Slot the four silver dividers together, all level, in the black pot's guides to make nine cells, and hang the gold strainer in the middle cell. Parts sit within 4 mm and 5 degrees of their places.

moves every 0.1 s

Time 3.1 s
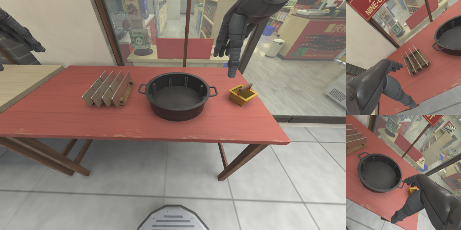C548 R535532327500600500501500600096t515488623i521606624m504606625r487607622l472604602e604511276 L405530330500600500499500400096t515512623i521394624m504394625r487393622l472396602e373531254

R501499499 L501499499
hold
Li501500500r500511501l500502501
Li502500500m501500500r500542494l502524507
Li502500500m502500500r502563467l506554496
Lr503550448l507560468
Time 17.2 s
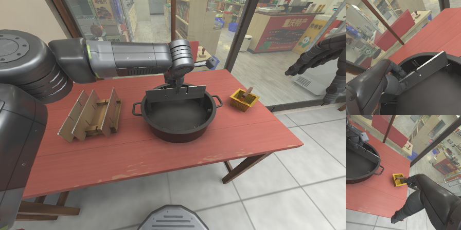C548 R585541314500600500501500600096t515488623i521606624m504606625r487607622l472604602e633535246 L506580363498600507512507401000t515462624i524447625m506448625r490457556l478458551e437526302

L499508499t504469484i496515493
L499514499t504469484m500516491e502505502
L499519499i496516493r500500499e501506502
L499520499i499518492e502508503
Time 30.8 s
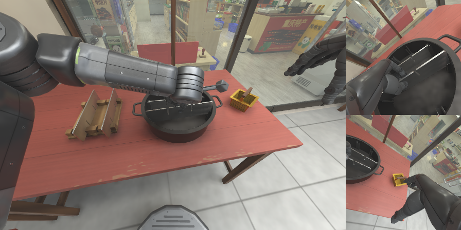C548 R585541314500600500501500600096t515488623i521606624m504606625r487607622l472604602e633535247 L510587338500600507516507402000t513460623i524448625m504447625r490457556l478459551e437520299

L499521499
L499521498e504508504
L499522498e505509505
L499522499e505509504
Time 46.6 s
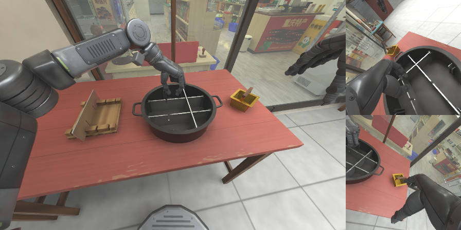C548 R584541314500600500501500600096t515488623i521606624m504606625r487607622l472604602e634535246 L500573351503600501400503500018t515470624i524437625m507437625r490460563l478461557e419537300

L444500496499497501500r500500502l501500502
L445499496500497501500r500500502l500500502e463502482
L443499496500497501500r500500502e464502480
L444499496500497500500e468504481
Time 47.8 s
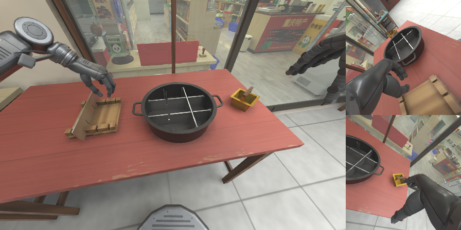C548 R585540314500600500501500600096t515488623i521606624m504606625r487607622l472604602e634535246 L430573347501600500401501486018t515470624i524437625m507437625r490460566l478461559e383542276

L445500496e490502488
L449505496500498501500e492503490
L456511497e494506492
L470516498e496507495
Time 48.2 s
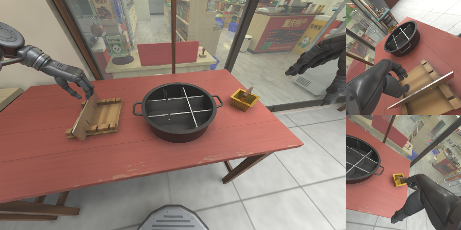C548 R585540314500600500501500600096t515488623i521606624m504606625r487607622l472604602e634535246 L409575346500600500401500483018t515470624i524437625m507437625r490460566l478461559e379544271

L483518498
L494511498
L498504499
hold
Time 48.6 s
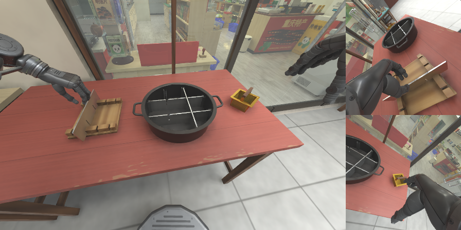C548 R585540314500600500501500600096t515488623i521606624m504606625r487607622l472604602e634535246 L404581346500600500401500483018t515470624i524437625m507437625r490460566l478461559e378546270

hold
hold
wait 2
L502499499
hold
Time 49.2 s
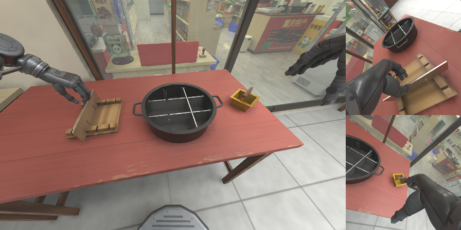C548 R585540314500600500501500600096t515488623i521606624m504606625r487607622l472604602e634535246 L405581346500600500401500483018t515470624i524437625m507437625r490460566l478461559e378546270

hold
hold
L500506499
L500514499
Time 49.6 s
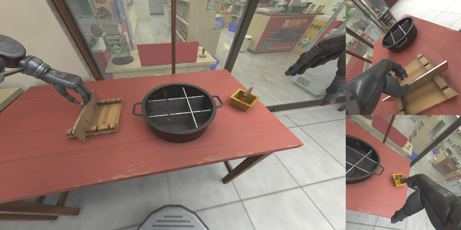C548 R585540314500600500501500600096t515488623i521606624m504606625r487607622l472604602e634535246 L405583346500600500401500483018t515470624i524437625m507437625r490460566l478461559e378546270

L499520499
L499522499t500497500i500501500m499502500
L499519500t500495500i500504500m499504500
L500514499
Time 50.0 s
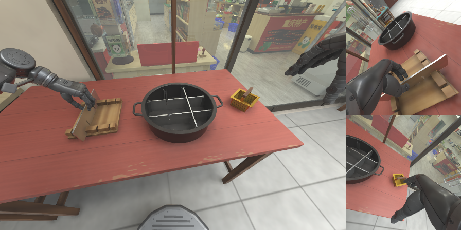C548 R585540314500600500501500600096t515488623i521606624m504606625r487607622l472604602e634535246 L404592346500600500401500483012t515467624i524439625m506440625r490460566l478461559e377550269

L500508499t500496500i500504500m500504500
Lt500496500i500504500m500504500
L500500499t500496500i500504500
Lt500496500i500504500m500504500
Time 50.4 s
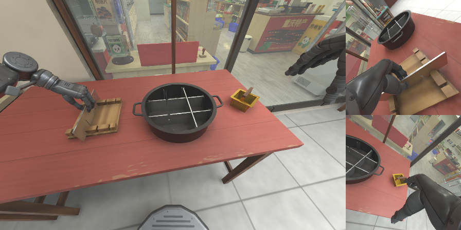C548 R585540314500600500501500600096t515488623i521606624m504606625r487607622l472604602e634535246 L404593346500600500401500483003t515462624i524444625m506444625r490460566l478461559e377551269

L501500499t500496500i500504500m500504500
Lt500501500i500505500m500499500
Lt500496499i499501500m500500499
Lt501490497i499502499m500502499r500500498l500499499
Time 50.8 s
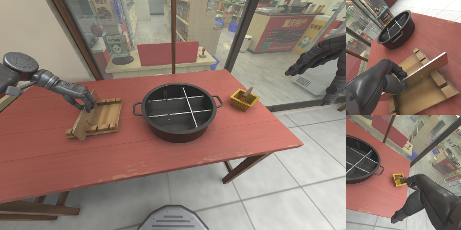C548 R585541314500600500501500600096t515488623i521606624m504606625r487607622l472604602e634535246 L404593346500600500401500483002t515463625i524446626m506445625r490460566l478461559e377551269

Lt501485495i498504498m500505498r500500497l501500497
Li498506497m500506498l501499497
L500497499i498507497m500507497r500500497
L500489499r500500497l501500498
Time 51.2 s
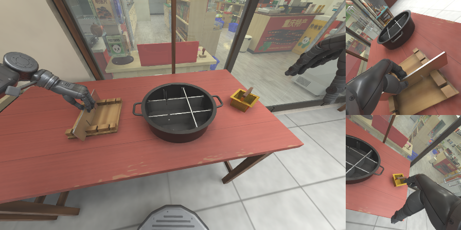C548 R585541314500600500501500600096t515488623i521606624m504606625r487607622l472604602e634535246 L404593346500600500401500483000t515460624i523446625m507446625r490460562l479460556e377551269

L500478499r500500497l500500498
L500466499r500500497l500500498e503486504
L501457499e505482505
L504449500r500499497l500499498e507480506
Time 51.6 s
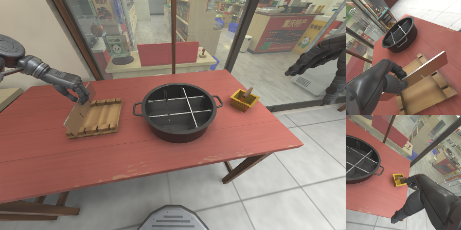C548 R585541314500600500501500600096t515488623i521606624m504606625r487607622l472604602e634535246 L405579346500600500401500483000t515460624i523446625m507446625r490460559l479460554e378547270

L511448499e509480510
L528460500e509486510
L545474501r499499499l500499498e508490507
L555489501e509495511
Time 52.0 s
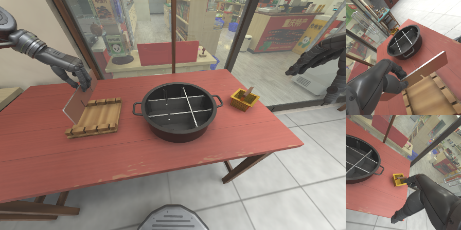C548 R585540314500600500501500600096t515488623i521606624m504606625r487607622l472604602e634535246 L418565346500600500401500483000t515460624i523446625m507446625r490458557l478459551e381540273

L557494501e510495512
L558498500500501499500m499507497r500499499e512496514
L559499500e514496515
L559498500e517494517
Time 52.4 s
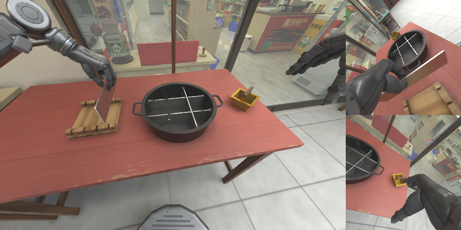C548 R585540314500600500501500600096t515488623i521606624m504606625r487607622l472604602e634535246 L442564347500600500401500484000t515460624i523446625m507446625r490458556l478458551e386538278

L558498500500501500500e520493518
L558498500e524493521
L557499501e525495520
L557498501e528495521
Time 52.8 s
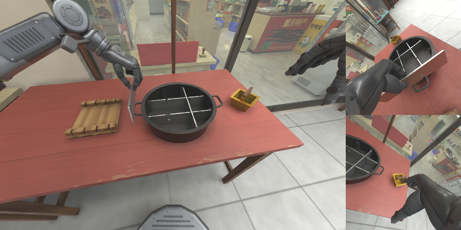C548 R585541314500600500501500600096t515488623i521606624m504606625r487607622l472604602e634535246 L466565347499600500401499485000t515460624i523446625m507446625r490458556l478458551e395535287

L558498501501501499500e531492520
L557499501
L554499500
L546504500
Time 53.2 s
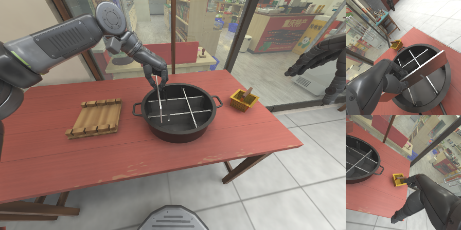C548 R585541314500600500501500600096t515488623i521606624m504606625r487607622l472604602e634535246 L490565348500600500401500486000t515460624i523446625m507446625r490458556l478458551e409533295

L538506500e526498512
L525509500
L514509499
L506506499
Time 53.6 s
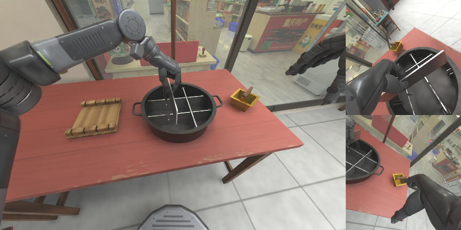C548 R585540314500600500501500600096t515488623i521606624m504606625r487607622l472604602e633535246 L499569348500600500401500486000t515460624i523446625m507446625r490458556l478458551e416533298

hold
Lt502488496i499506498m499507496
hold
hold
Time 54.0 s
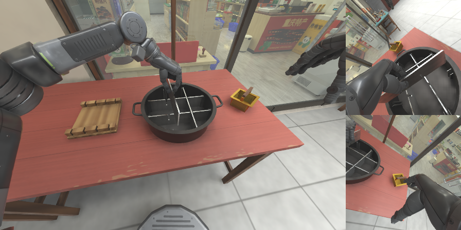C548 R585540314500600500501500600096t515488623i521606624m504606625r487607622l472604602e634535246 L500569348500600500401500486000t516460624i524445625m507446625r490458556l478458551e417533299

hold
hold
L497498499
hold
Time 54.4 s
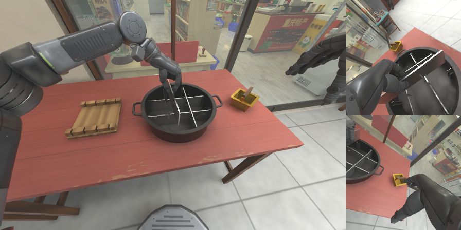C548 R585540314500600500501500600096t515488623i521606624m504606625r487607622l472604602e634535246 L500569348500600500401500486000t516460624i524445626m506447624r490458556l478458551e417533299

hold
hold
L499499498500502500500
L498499498500504499500
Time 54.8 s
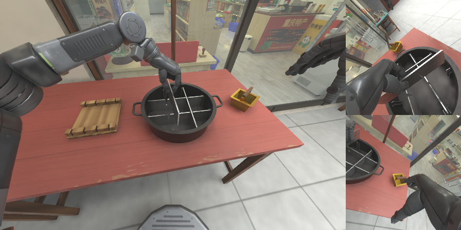C548 R585540314500600500501500600096t515488623i521606624m504606625r487607622l472604602e634535246 L500570348500600500401500488000t516460624i524445626m506447624r490458556l478458551e416533299

L497499499500505498500
L497499500500505498500
hold
hold
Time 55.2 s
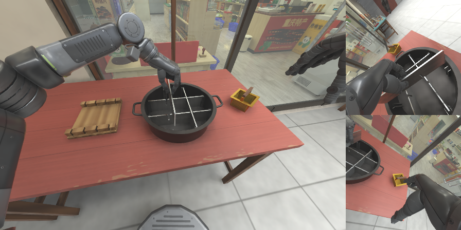C548 R585540314500600500501500600096t515488623i521606624m504606625r487607622l472604602e634535246 L499570348502600500400502493000t516460624i524445626m506447624r490458556l478458551e417535299

hold
L497504498
L496509498499499500500
L495511499
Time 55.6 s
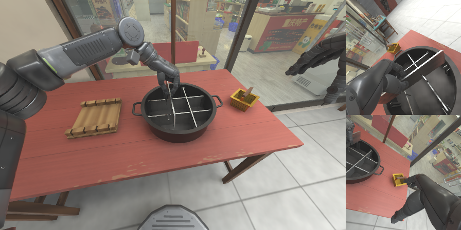C548 R585540314500600500501500600096t515488623i521606624m504606625r487607622l472604602e634535246 L498572348502600499400502493000t516460624i524445626m506447624r490458556l478458551e416537299

L495509499t500488496
L493508498
L493507498
L494506498
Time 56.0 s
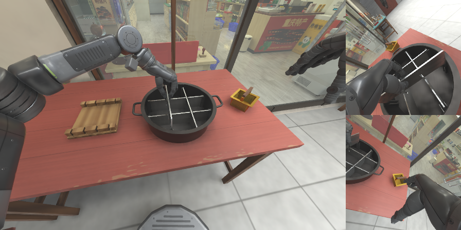C548 R585540314500600500501500600096t515488623i521606624m504606625r487607622l472604602e634535246 L496577348502600499400502492000t515461625i524446625m506447624r490458556l478458551e413539299

L497506499
L498506499e499502500
L499505499e500500500
L499503499
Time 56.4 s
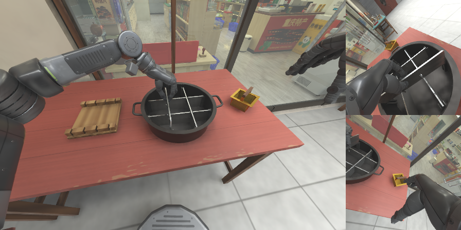C548 R585540314500600500501500600096t515488623i521606624m504606625r487607622l472604602e634535246 L496579348502600499400502492000t515461625i524446625m506447624r490458556l478458551e413540298

hold
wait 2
L499501499t502479491i498509496m499510495r500500501l500500501
L499502499t504468484i497515493m498515491
L499508499t504467483i497515493m498516491r500499500
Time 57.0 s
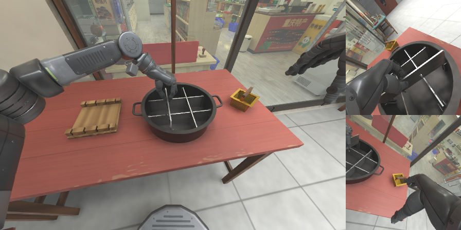C548 R585540314500600500501500600096t515488623i521606624m504606625r487607622l472604602e634535246 L496580348502600499400502492000t515460624i524446625m507447624r490458557l478458551e413540299

L499514498
L499519498500500500500m497516490l500500499
L498519498
L498522497
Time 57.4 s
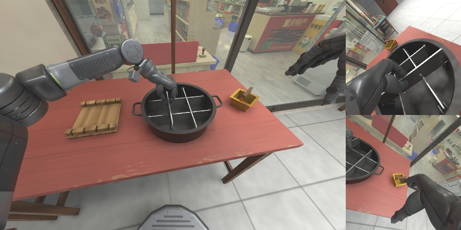C548 R585541314500600500501500600096t515488623i521606624m504606625r487607622l472604602e633535246 L496585348503600499400503492000t515459624i525446625m506447624r490457556l478458551e412543299

L497523498m499516491r500500499
L498524499e500508501
L498529499t504467483i495516493m499514493
L498529499
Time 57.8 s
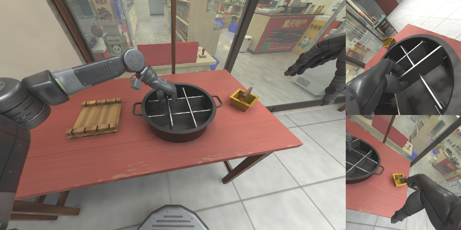C548 R585541314500600500501500600096t515488623i521606624m504606625r487607622l472604602e634535247 L496591349503600500400503492000t516459624i526446625m508447624r490457556l478458551e412546300

L498526498
L499518498
hold
hold
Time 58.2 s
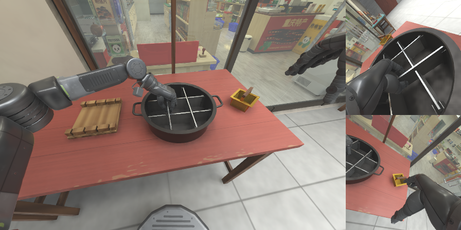C548 R585540314500600500501500600096t515488623i521606624m504606625r487607622l472604602e634535246 L496597348503600500400503492000t516460624i527446625m509447624r490457556l478458550e411548299

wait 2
L499501498t502482493i496508497m497508497
L499499498t499500500i500501500m500501500
L499497499t500501500i500499500m501499500
L500494499t500501500i501499500m501499500
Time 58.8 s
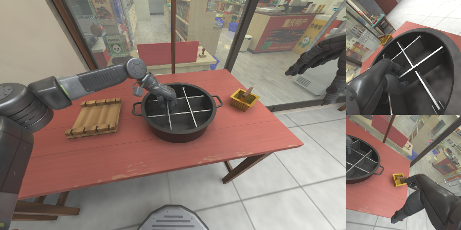C548 R585541314500600500501500600096t515488623i521606624m504606625r487607622l472604602e634535246 L496597348502600499400502492001t516462625i527445626m509446625r490457556l478458550e411548299

L500490498500498501500t500501499i500498499m500498499
L500487497501496501500t500493498i496504499m497503499r500503510l501503509
L500487498501496501500t502480493i495510497m496509497r500503508l501502507
L500488498500497501500t503469486i494516494m497515494r500501503l501500503
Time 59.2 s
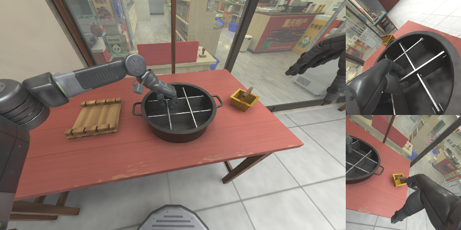C548 R585540314500600500501500600096t515488623i521606624m504606625r487607622l472604602e634535246 L496593347501600500401501488000t515461624i525446625m507446625r490460563l478461557e411545299

L500492499500498501500t504466482i495517492m498517491r500500497l501499498
Li496517492
L499496499t504466482r500500497l500499498
L499497500l500500498
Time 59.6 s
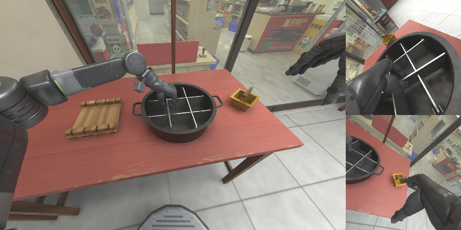C548 R585540314500600500501500600096t515488623i521606624m504606625r487607622l472604602e634535246 L496592347500600500401500486000t515460624i523447625m505447625r490459560l479460555e411544298

L499498499i497516493m499517490r500499497l500499498
L499500499
L499503499t504466482i495515493l500499498
L499507499t503466482r499499499
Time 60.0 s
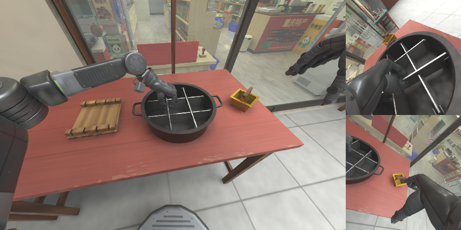C548 R585540314500600500501500600096t515488623i521606624m504606625r487607622l472604602e634535246 L496592347500600500401500486000t516460624i526448625m507448625r490459557l478459552e411545298

L499511499
L499514500
L499514501e501503501
L499513501
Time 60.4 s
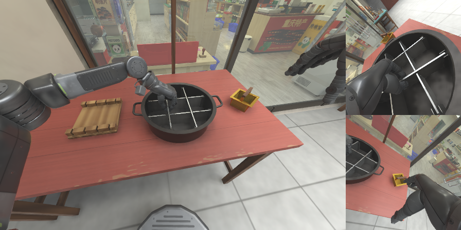C548 R585541314500600500501500600096t515488623i521606624m504606625r487607622l472604602e634535246 L496595348500600500401500486000t515460624i521447625m507448625r490458557l478458551e411546299

hold
hold
L499508500t502466482r500499499
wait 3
Ri501500500r500492501l500499501
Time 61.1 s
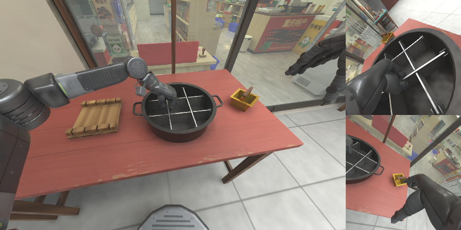C548 R585540314500600500501500600096t515488623i521606624m504606625r487607622l472604602e634535247 L496596348501600500401501486000t515460624i521448625m507448625r490457556l478458551e411546299

Ri502500500m501500500r500462496l502480507
Rm502500500r502438471l505448498
Ri502500500m502500500r502448450l507438471 Lt501467482
Rr503475452l505460452
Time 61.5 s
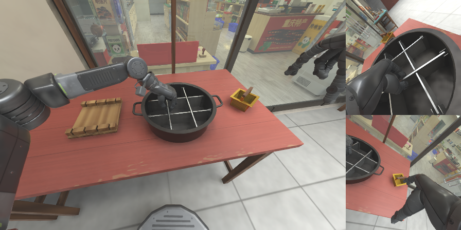C548 R585540314500600500501500600096t515488623i523605624m506606625r489544593l477551599e634535247 L496596348501600500401501486000t515460624i521448625m507448625r490457556l478458551e411546299

hold
Rl500501483 L499507500
Rl501500498
Rt500505501i500491501m500494500r500501499l500501498 L499506500t500482493i500508497m499508495
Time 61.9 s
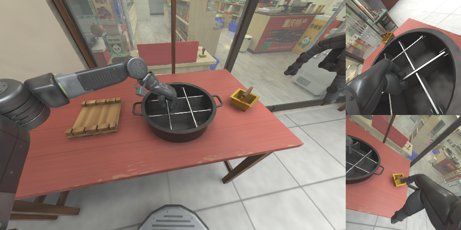C548 R585540314500600500501500600096t515488623i524605624m506606625r490540567l479538561e634535247 L496596348501600500401501486000t514460624i521448625m507448625r490457556l478458551e411546299

Rt500511501i500486501m500489500 L499502500t500500501i500501500m500501500
Rt500511501i500487500m500488500 L499499500t500501500i500499500m500499500
Rt500513500i500489500m500488500 L499496499t500501499i499498500m500498500
Rt500512500i500488500m500488500 L499488498t500501499i500498500m500498500
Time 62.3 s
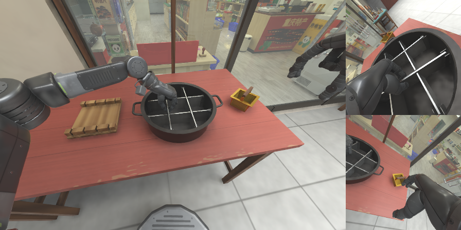C548 R585540314500600500501500600075t515501624i524589625m506593625r490541566l478540560e634535246 L496595348500600500401500486002t515464625i521446625m507446625r490457556l478458551e411545299

Rt500513500i500488500m500488500 L499478498t500501499i499497500m500497500
Rt500512500i500488500m500488500 L498468498t500507500i500492500m500492500r500501504l500501501
Rt500511500i500488500m500488500 L496459498500499500500t500506500i501492500m499492500l501502505e501480497
Rt500510500i500495500m500488500 L491454496500496500500r500503504l500501504e496475493
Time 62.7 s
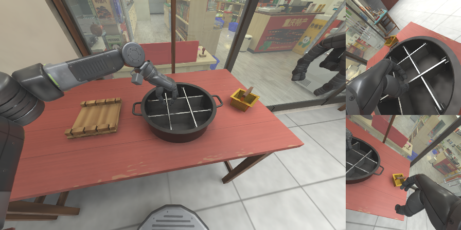C548 R585540314500600500501500600044t515516624i524573626m506577625r490541566l478540560e634535246 L496583347500600500401500486015t515469624i521439625m507439625r490458559l478460553e411540298

Rt500509500i500495500m500495500 L483451492500494500500i502498500r500501505l500501503e488475488
Rt500503500m500495500 L473457488500493500500r500501505l500500502e479480483
Rt500503500 L463464485500491500500r500500504e470484477
Rt500502499i500498499m500497499 L456472482500490500500l501500502
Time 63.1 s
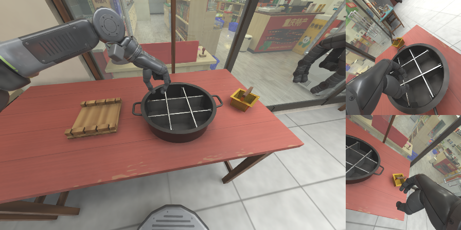C548 R585540314500600500501500600031t515523624i524568625m506569625r490541566l478540560e634535246 L486565343500600500403500475018t515470624i523437625m506437625r490460565l478460557e403531291

Rt500508498i499496499m500496498r500500498l501500498 L452479481500489500500r500500501
Rt500501500i500501500m501500500r500499500l501500500 L451484481500488500500r500500501l500500502
Ri500502501m500501501 L450486480499488500500e465500465
Rm500502501r500500501 L450486479499488500500l500500501e467501463
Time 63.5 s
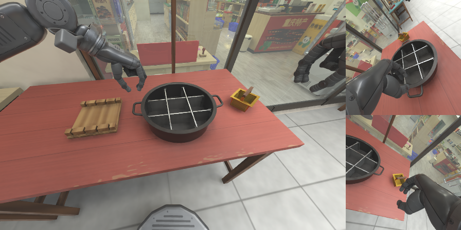C548 R585540314500600500501500600026t515526624i524568625m506568625r490540566l479539559e634535246 L466558336500600500409500459018t515470624i523437625m506437625r490460566l478460559e387530277

L451485479500487500500e472501464
L451485480500487501500
L450486480500488501500
L451486480499488500500
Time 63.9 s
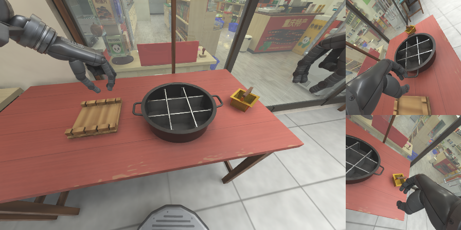C548 R585540314500600500501500600028t515526624i524569626m506568625r490540566l479540560e634535246 L445552328500600501418500443018t515470624i523437625m506437625r490460566l478460559e376532262

L451485480499488500500
L451485480500489500500
L451485480500490501500
L453486481500491501500e490509473
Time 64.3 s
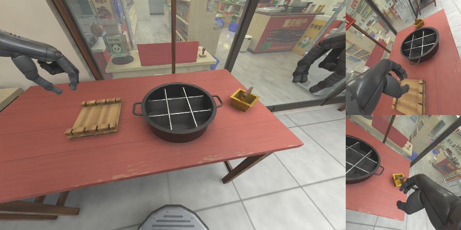C548 R585540314500600500501500600028t515526624i524569626m506568625r490540566l479540560e634535246 L427547321501600501427501432018t515470624i523437625m506437625r490460566l478460559e369538249

L457487482500493500500e492508476
L464489484499495500500
L472491488499496501500
L482494493
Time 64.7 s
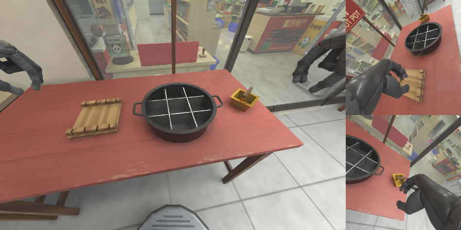C548 R585540314500600500501500600028t515526624i524569626m506568625r490540566l479540560e634535247 L410543314501600500434500425018t515470624i523437625m506437625r490460566l478460559e367541241

L493497496500499500500
L499498499
hold
hold
hold
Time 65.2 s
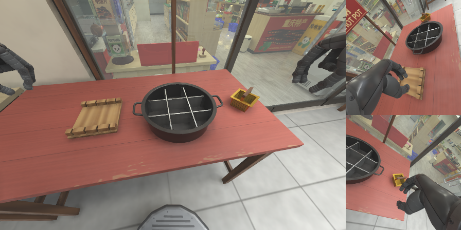C548 R585540314500600500501500600028t515526624i524569626m506568625r490540566l479540560e634535246 L407542313500600500435500424018t515470624i523437625m506437625r490460566l478460559e366541241

hold
L501499499
L502499499
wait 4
R499500499500499501500
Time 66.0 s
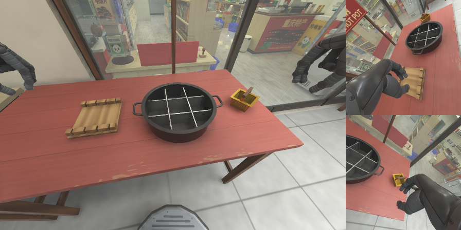C548 R585540314500600500501500600028t515526624i524569626m506568625r490540566l479540560e634535246 L407542313500600500435500424018t515470624i523437625m506437625r490460566l478460559e366541241

R496501500499498503500
R493501501499498506500
R489502501499497508500
R486502501498496511500
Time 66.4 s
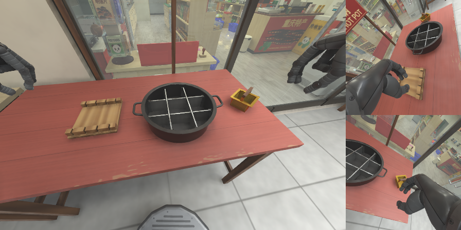C548 R581541315493600498498501600028t515526624i524569626m506568625r490540566l479540560e634536247 L407542313500600500435500424018t515470624i523437625m506437625r490460566l478460559e366541241

R483502501497495513500e502503497
R481501501497495516500e501501497
R478500499497495518500
R476499498496495521500
